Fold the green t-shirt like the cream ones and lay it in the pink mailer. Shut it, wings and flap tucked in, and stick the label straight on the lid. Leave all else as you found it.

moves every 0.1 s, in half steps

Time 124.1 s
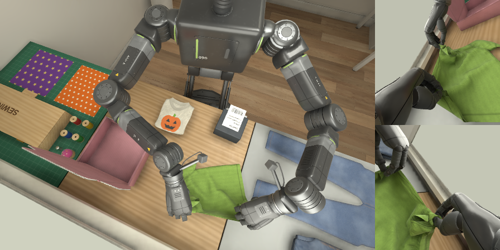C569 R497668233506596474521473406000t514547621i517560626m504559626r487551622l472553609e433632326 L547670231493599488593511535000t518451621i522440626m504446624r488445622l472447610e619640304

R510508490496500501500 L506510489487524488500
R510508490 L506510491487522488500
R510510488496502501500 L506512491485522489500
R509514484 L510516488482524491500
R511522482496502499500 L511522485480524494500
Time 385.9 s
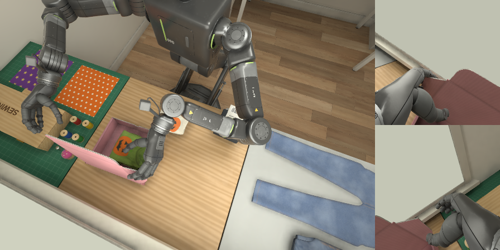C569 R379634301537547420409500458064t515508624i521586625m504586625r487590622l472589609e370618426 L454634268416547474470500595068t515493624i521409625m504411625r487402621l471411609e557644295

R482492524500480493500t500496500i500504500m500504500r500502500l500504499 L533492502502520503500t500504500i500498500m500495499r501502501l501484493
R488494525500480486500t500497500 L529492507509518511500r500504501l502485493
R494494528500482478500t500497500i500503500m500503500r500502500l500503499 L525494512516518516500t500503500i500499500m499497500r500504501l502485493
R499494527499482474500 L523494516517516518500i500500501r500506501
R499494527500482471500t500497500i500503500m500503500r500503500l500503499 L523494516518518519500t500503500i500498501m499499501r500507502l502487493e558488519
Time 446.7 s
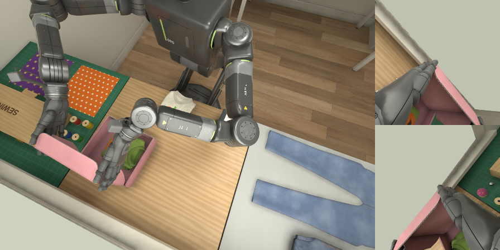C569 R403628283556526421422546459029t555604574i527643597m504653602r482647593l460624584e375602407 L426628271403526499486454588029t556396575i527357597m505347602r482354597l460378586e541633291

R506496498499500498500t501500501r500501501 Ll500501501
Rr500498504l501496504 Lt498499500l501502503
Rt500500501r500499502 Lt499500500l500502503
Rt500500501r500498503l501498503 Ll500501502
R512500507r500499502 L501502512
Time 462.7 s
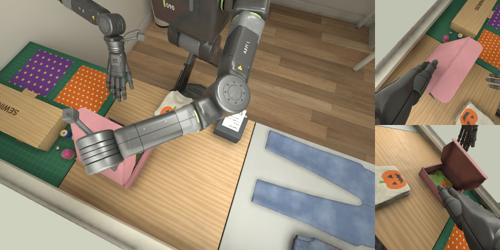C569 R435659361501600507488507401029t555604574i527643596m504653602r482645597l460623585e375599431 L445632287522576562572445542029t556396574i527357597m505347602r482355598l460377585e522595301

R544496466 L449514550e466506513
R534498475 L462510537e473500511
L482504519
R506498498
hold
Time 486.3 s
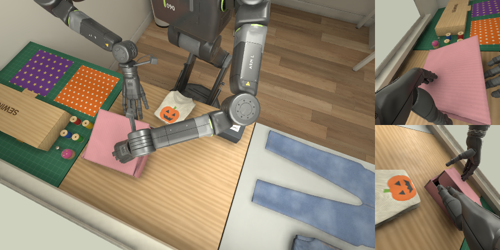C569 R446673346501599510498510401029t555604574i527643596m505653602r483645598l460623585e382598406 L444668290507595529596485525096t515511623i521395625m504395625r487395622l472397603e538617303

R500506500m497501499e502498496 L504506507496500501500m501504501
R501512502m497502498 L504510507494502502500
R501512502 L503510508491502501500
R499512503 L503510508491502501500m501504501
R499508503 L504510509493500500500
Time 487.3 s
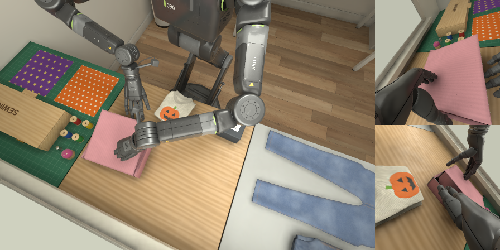C569 R446677347501599511498511401028t555604574i527643596m505652604r483644598l460623585e383600406 L444671291502598518596493526096t515511623i521395625m504396625r487395622l472397603e543619304

R501496502m497504494 L504514509494500499500
R501494504m498505493 L506514508494500499500
R502490511m498505492r500501498 L504512507
R504486514m499506491
R507484517m499505492 L503508505501502497500
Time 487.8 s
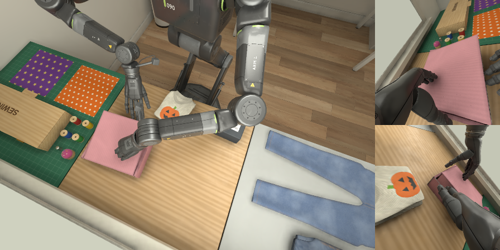C569 R447676349501599510498511401029t555604574i527643596m502653603r483645597l460623585e382600407 L444672291501599514596495527096t515511623i521395625m504396625r487395622l472397603e544620304

R507486517m501501498 L503506505
R506486520m502500500 L503506505499500498500
R506488516m502500500r500500501
Rm501500500
hold
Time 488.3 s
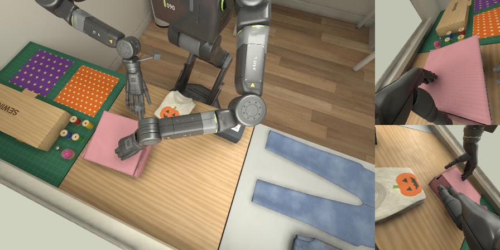C569 R448674352501599510498510401028t555604574i527643596m504652605r483645597l460623585e382600408 L444673292500599512596496527096t515511623i521395625m504396625r487395622l472397603e544620304

Rm500502497
Rm500500499 Lm501502501
L503506505
Rm500499500 L503508505498502497500
Rm500505494 L504512507493502497500
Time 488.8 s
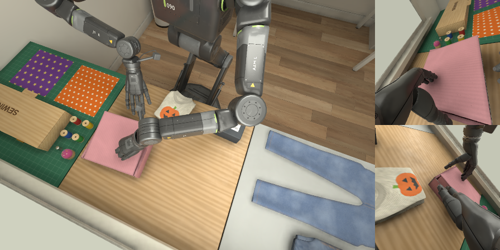C569 R448674352501599510498510401026t555604574i527643596m504647609r483645598l460623585e382600408 L444673292501599511596496527096t515511623i521395625m504396625r487395622l472397603e545621304

L503514508491502497500m501502501
L503514508492500496500
L502514506492500496500
Rm500499500 L502512506492502496500
L504514507492502496500
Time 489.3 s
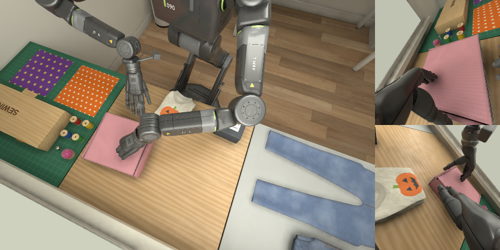C569 R448674352501599510498510401027t555604574i527643596m504649607r483645598l460623585e382600408 L444675292502600503596498527096t515511623i521395625m505396626r487395622l472397603e545621305

L503514505492502496500m500502501
Rm500505494 L503514505495500496500
L503512505495500496500
Rm500506493 L503510505m500501500
L505512504495500496500
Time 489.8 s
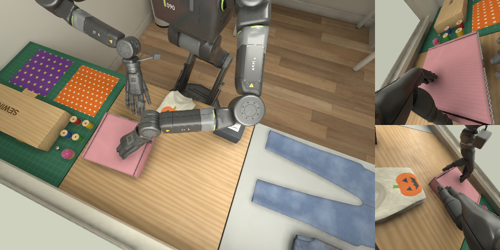C569 R448674352501599510498510401028t555604574i527643596m504650606r483645598l460623585e382600408 L444676292502600498596499527096t515511623i521395625m504396625r487395622l472397603e545622305

hold
L504510502
Rm500499500
hold
hold
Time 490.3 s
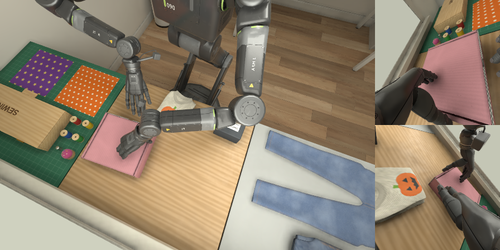C569 R448674352501599510498510401026t555604574i527643596m504647609r483645598l460623585e382600408 L444677292502600496596499527096t515511623i521395625m504396625r487395622l472397603e545623305

Rm500506493 L504506502
L504504502
Rm500506493 L503502501
L503500501
Rm500499500 L503496501
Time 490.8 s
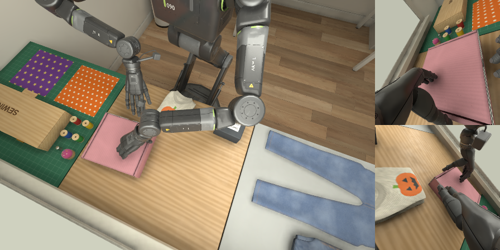C569 R448674352501599510498510401028t555604574i527643596m504651606r483645598l460623585e382600408 L444676292503600497596498527096t515511623i521395625m504395625r487395622l472397603e545622305

L504492502
L507482503m500502501
Rm500506493 L512470504
L514460503m500499499
L513460506m500499499
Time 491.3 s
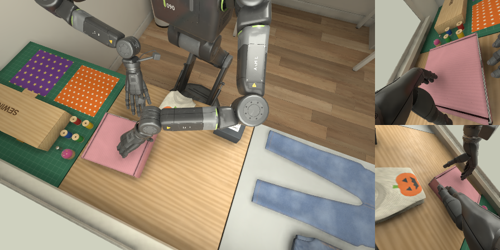C569 R448674352501599510498510401028t555604574i527643596m504650606r483645598l460623585e382600408 L446672293504600497596497527096t515511623i521395625m504397626r487395622l472397603e546620304

Rm500503496 L513462506
Rm500499500 L513464506
L509474503
Rm500504495
hold
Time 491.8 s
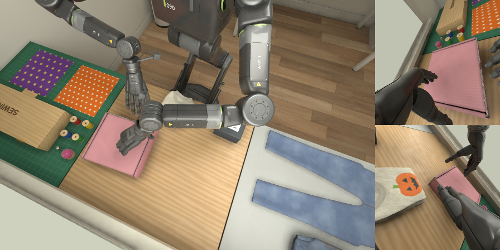C569 R448674352501599510498510401027t555604574i527643596m504649607r483645598l460623585e382600408 L449665294504600497596497527096t515511623i521395625m504396625r487395622l472397603e549618303

hold
E509508
Rm500499500 E532529
E563556
E586576
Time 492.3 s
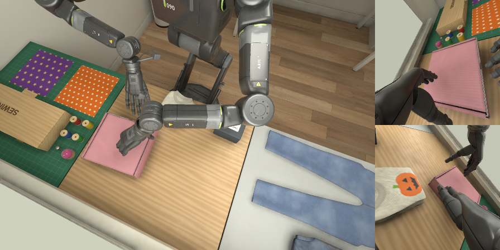C569 R448674352501599510498510401026t555604574i527643596m504647609r483645598l460623585e382600408 L449666293504600497596497527096t515511623i521395625m504396625r487395622l472397603e549618303

Rm500506493 E590579
E569561
Rm500506493
hold
Rm500499500
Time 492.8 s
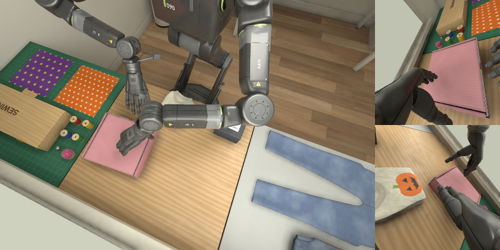C569 R448674352501599510498510401028t555604574i527643596m504651605r483645598l460623585e382600408 L449666293504600497596497527096t515511623i521395625m504396625r487395622l472397603e549618303

hold
hold
Rm500505494
Rm500506493
B497500500
B488500500
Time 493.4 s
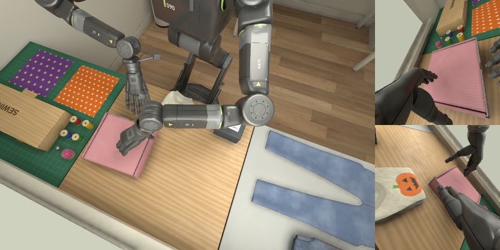C569 R448674352501599511498511401028t555604574i527643596m504650606r483645598l460623585e382600408 L449666294504600497596497527096t515511623i521395625m504396625r487395622l472397603e549618303

B475500500
B461500500
B451500500
B442500500
B437500500
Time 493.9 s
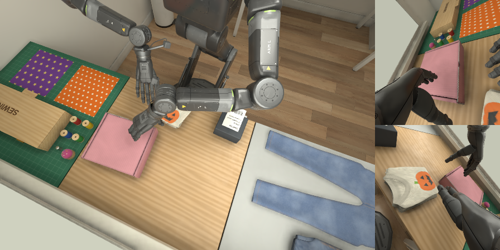C569 R458674366501599510498510401028t555604574i527643596m504650606r483645598l460623585e393600425 L458665308504600497596497527096t515511623i521395625m504396625r487395622l472397603e561618320

B433500500
B432500500
B434500501
B439500501
B445500500
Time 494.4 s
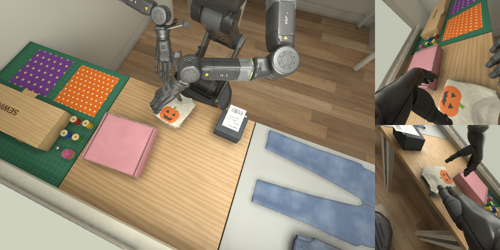C569 R479674397501599510498510401028t555604574i527643596m504650606r483645598l460623585e412600453 L479665339504600497596497527096t515511623i521395625m504396625r487395622l472397603e579618348

B454500500
B465500500
B479500500
B491500500
hold
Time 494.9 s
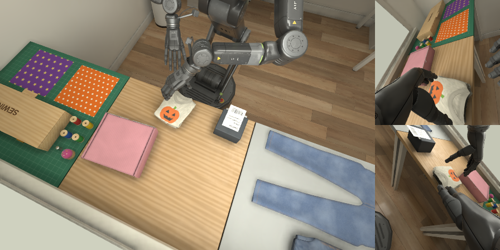C569 R487673411500599510498510401028t555604574i527643596m504650606r483645598l460623585e420600466 L488665353504600497596497527096t515511623i521395625m504396625r487395622l472397603e587618361

hold
hold
hold
hold
hold
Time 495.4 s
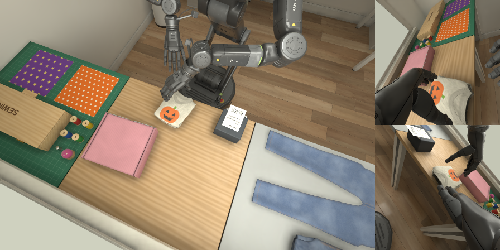C569 R487674410501599510498510401028t555604574i527643596m504650606r483645598l460623585e420600466 L487665352504600497596497527096t515511623i521395625m504396625r487395622l472397603e588618361

hold
hold
hold
hold
R508502497500502500500 L529488502493492509500t500496501i500503501m500503500r500503500l500502501
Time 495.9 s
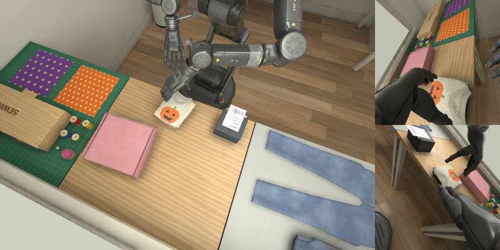C569 R487674410501599510498511401028t555604574i527643596m504650606r483645598l460623585e420600466 L487666352504600497596497527096t515511623i521395625m504396625r487395622l472397603e587618361

R515508490502506500500 L557478502486484516500t500493501i500504501
R520510485504508499500 L577474501483478523500i500506500m500505500r500505500l500503501
R520510485504508499500 L577472501483478523500t500494500i500505500m500505500r500505500l500503502
R516510485504508499500 L577474501483478523500t500496500i500504500m500505500r500505500l500505503
R516510485504508499500 L573474503483478523500t500495500m500502500r500507500l500506503
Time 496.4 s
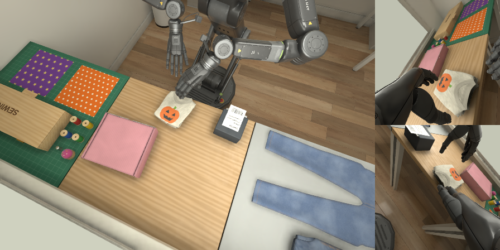C569 R491676407502599513492513401028t555604574i527643596m504650606r483645598l460623585e424603460 L503660351489598484589517541084t515502624i521403625m504403625r487402622l472401605e609619365

R516510485504508499500 L571476501483478523500t500483501i500509501m500505500r500506500
R516510487502506500500 L571474501483478523500t500494500i500504500m500505500r500503500l500501500
R516510485502506500500 L573474501483478521500i500503499m500505500r500505500l500502501
R516510485502508500500 L573478503483478521500t500501499i500501499m500505500r500505500l500504501
R516512487 L573496503483480521500t500499500i500504500m500505500r500505500
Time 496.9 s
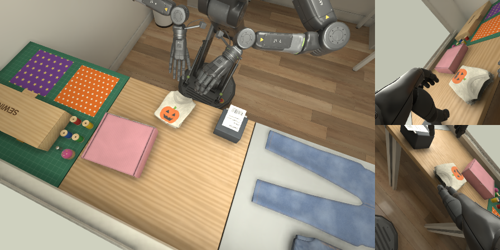C569 R494679403503599516487516402028t555604574i527643596m504650606r483645598l460623585e428606454 L518654350476592469577538552070t515494624i521409625m504409625r487409622l473409609e630619375

R515516490502506500500 L578516504483480521500t500496500i500506500m500505500r500505500l500504500
R515516490502504500500e519508477 L578530504485480520500i500506500m500505500r500504500e566482549
R514516488502506500500 L578532504485480520500t500495500i500505500m500505500r500505500l500504500
R514516488502504500500 L580530504485480520500i500504500m500505500r500504500
R515516490502506500500 L580530504485480519500t500494500i500504500m500501500r500505500l500504500
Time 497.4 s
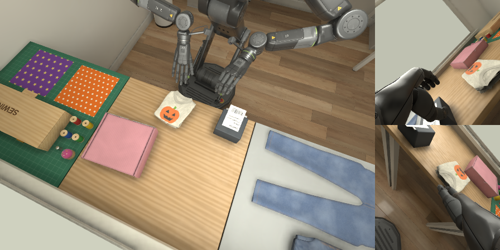C569 R499683400504598518482518403028t555604574i527643596m504650606r483645598l460623585e433609449 L539660350467580451557559557056t515488624i521417625m504417625r488417622l473416609e645614386

R515516490502506500500 L578530504483480519500t500499500i500502500m500502500r500502500
R515516490502506500500 L575530503483480521500t500496500i500505500m500505500r500505500l500504500
R514514488502504500500 L575530503483480521500l500503500
R512514488502504500500 L573530501485482519500t500496500i500505500m500505500r500504500l500504500
R509512491 L550530495490486514500t500497500i500502500m500501500
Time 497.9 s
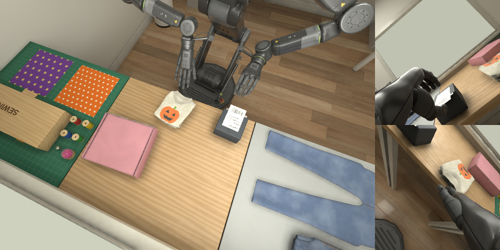C569 R503687397505598520478520405028t555604574i527643596m504650606r483645598l460623585e437612446 L558667350464567435537574556045t515483624i521423625m504423625r488423622l473421609e652612393

R501512492 L524528486493492509500t500488498i500506499m500503499r500503500l500503500
R499508492 L507528481497496505500t500497500i500503500m500503500
R497510492 L505528479496496503500t500494499i500504500r500503500l500503500
R499508494 L505528479498496502500t500502501i500500501m500501501
R499508494 L505526479499496504500t500499500i500501500
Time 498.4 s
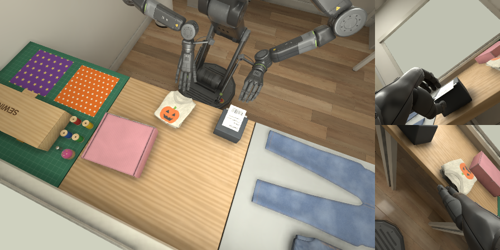C569 R503690395505598520477520405028t555604574i527643596m504650606r483645598l460623585e439614445 L562674346464562431530578555034t515476624i521428625m504426625r488427622l472425609e651617395

L504516487498498502500t500491498i500505499m500503499r500501500
Lt500501501i500501500m500502500
Lt500503501i500499500
hold
hold
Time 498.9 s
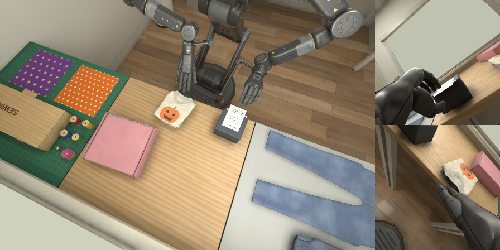C569 R503691394505598520477520405028t555604574i527643596m504650606r483645598l460623585e439614445 L563676344463561430528579554034t515477624i521429625m505428625r488428622l472426609e650619396

hold
R498500500 L498498500
R496500501 L496498501
hold
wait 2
R495498495
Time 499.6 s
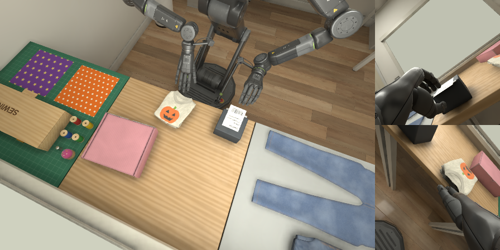C569 R503691394505598520477520405028t555604574i527643596m504650606r483645598l460623585e439614445 L563676344463561430528579554034t515477624i521429625m505428625r488428622l472426609e650619396

R492498489
R490498485
R490498485
R489498483
R491498483e505490491
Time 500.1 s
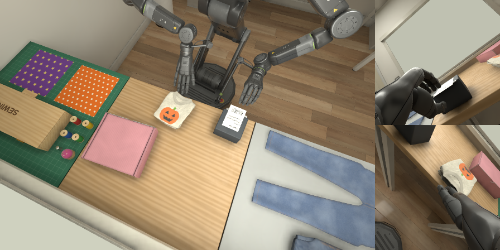C569 R501691390505598520477520405028t555604574i527643596m504650606r483645598l460623585e439614445 L563676344463561430528579554034t515477624i521429625m505428625r488428622l472426609e650619396

R492500485
R490500485m500504495
R490500485
R490498485m500504494
R495498491m500503495
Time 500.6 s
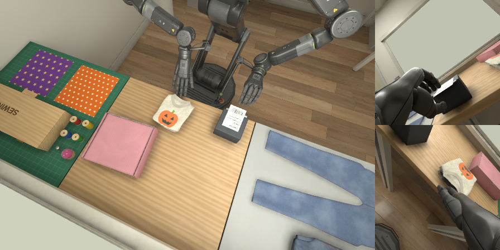C569 R499691387505598520477520405028t555604574i527643596m504651605r483645598l460623585e439612444 L563676344463561430528579554034t515477624i521429625m505428625r488428622l472426609e650619396

R497498496m500503495
Rm500500499
hold
Rm500499500
R496498499500498500500m500504495
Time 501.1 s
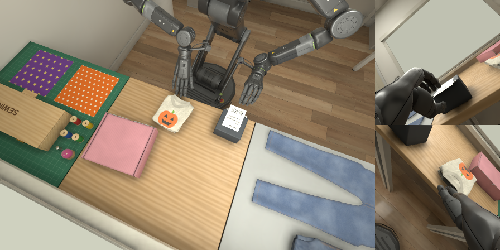C569 R499691386505598520477520405026t555604574i527643596m504648609r483645598l460623585e440612443 L563676344463561430528579554034t515477624i521429625m505428625r488428622l472426609e650619396

R493498495500496500500
R489500492500494500500
R488500490500492500500m500504494
R488498490500492500500
R488498490500492500500m500505494
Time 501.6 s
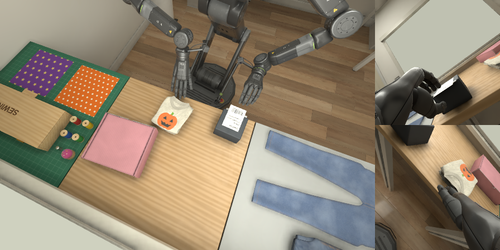C569 R496691384504598520483520404028t555604574i527643596m504650606r483645598l460623585e439611444 L563676344463561430528579554034t515477624i521429625m505428625r488428622l472426609e650619396

R488498490500492500500m500504494
R488498490500492500500
R491498491m500503495
R493500497500498500500m500502496
Rm500503496
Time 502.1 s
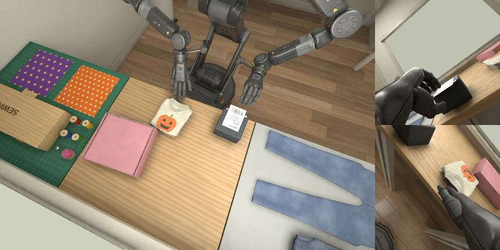C569 R494691382502598520487520403028t555604574i527643596m505651605r483645598l460623585e439610444 L563676344463561430528579554034t515477624i521429625m505428625r488428622l472426609e650619396

hold
Rm500503495
R498498502m500504495
R500494512
R501490522m500503496
R502486528
R501484530
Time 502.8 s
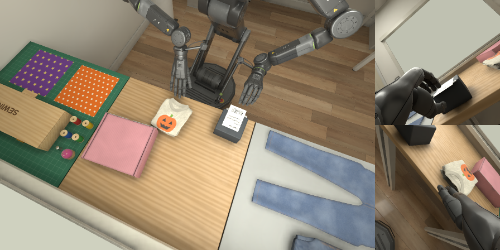C569 R495689386503598520487520403029t555604574i527643596m505652604r483645598l460623585e437610445 L563676344463561430528579554034t515477624i521429625m505428625r488428622l472426609e650619396

R483468535498496500500m500502498e471474521
R462452542498490500500e453458537
R448440546498488500500m500502497e443448551
R447438549498488498500m500502497e446450559
R448438546498488498500m500501498
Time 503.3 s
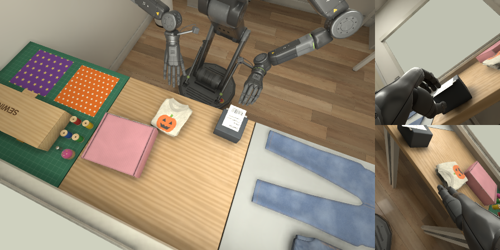C569 R485677396501598518495518402030t555604574i527643596m505654601r483645598l460623585e426601455 L562676344463561430528579554034t515477624i521429625m505428625r488428622l472426609e650620396

R452440544498488500500m500499500
R468460529498492500500
R486482512
hold
hold
